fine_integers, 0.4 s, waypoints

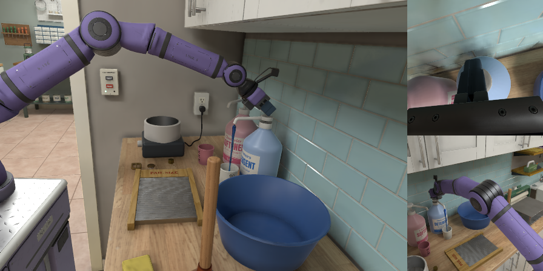R 406 -976 297, 5 -77 -63, -100 -6 -1, 0. Camera -472 -665 523, 93 -9 -35, -7 -100 7
40595,-97647,29681,17475,-16554,8357,0

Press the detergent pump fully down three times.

40668,-97667,28598,17612,-16678,8179,0
